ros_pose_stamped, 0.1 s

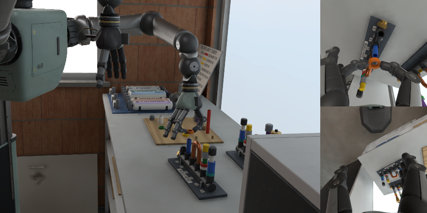R 361 -66 361, 0 0 -100, 0 100 0, 126, tips 0 -75 145, 23 74 147, 0 74 147, -23 74 147. L 584 151 141, 7 -14 -99, 72 69 -5, 23, tips 0 23 129, 23 -84 142, 0 -18 131, -23 -83 142. Base. Camera 711 -1074 573, -18 95 -27, 98 20 4
right_pose: {position: {x: 0.3610, y: -0.0663, z: 0.3605}, orientation: {x: 0.000, y: -1.000, z: 0.001, w: 0.001}}
right_gripper: {position: 0.1261}
right_thumb: {thumb_x: 0.0000, thumb_y: -0.0753, thumb_z: 0.1451}
right_index: {index_x: 0.0230, index_y: 0.0736, index_z: 0.1467}
right_middle: {middle_x: 0.0000, middle_y: 0.0736, middle_z: 0.1467}
right_ring: {ring_x: -0.0230, ring_y: 0.0736, ring_z: 0.1467}
left_pose: {position: {x: 0.5839, y: 0.1513, z: 0.1408}, orientation: {x: 0.392, y: 0.917, z: -0.051, w: 0.062}}
left_gripper: {position: 0.0229}
left_thumb: {thumb_x: 0.0000, thumb_y: 0.0227, thumb_z: 0.1285}
left_index: {index_x: 0.0230, index_y: -0.0843, index_z: 0.1420}
left_middle: {middle_x: 0.0000, middle_y: -0.0179, middle_z: 0.1306}
left_ring: {ring_x: -0.0230, ring_y: -0.0833, ring_z: 0.1423}
base: {forward: 0.0000, left: 0.0000, turn_left: 0.000}

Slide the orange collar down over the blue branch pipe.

right_pose: {position: {x: 0.3610, y: -0.0662, z: 0.3605}, orientation: {x: 0.000, y: -1.000, z: 0.001, w: 0.001}}
left_pose: {position: {x: 0.5842, y: 0.1520, z: 0.1288}, orientation: {x: 0.393, y: 0.917, z: -0.042, w: 0.063}}
left_gripper: {position: 0.0078}
left_thumb: {thumb_x: 0.0000, thumb_y: 0.0197, thumb_z: 0.1274}
left_index: {index_x: 0.0230, index_y: -0.0844, index_z: 0.1419}
left_middle: {middle_x: 0.0000, middle_y: -0.0126, middle_z: 0.1285}
left_ring: {ring_x: -0.0230, ring_y: -0.0831, ring_z: 0.1423}
base: {forward: -0.0001, left: -0.0001, turn_left: 0.000}
